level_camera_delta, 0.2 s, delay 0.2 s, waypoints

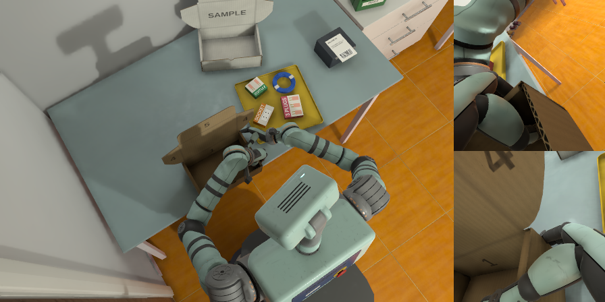R 9 1424 548, -82 22 -53, -43 35 83, 81, tips 28 -11 102, 19 90 104, 3 90 106. L 84 1453 484, 0 100 0, -81 0 -58, 4, tips 12 -23 104, 17 -38 104, 3 -40 104. Base. Camera 2256, -2 94 34, 100 2 0

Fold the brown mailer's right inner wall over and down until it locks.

R499516497500500501493t482506501i497498501m500500500 L500499500500500500501t500501499i499498500m500499500 B500500500
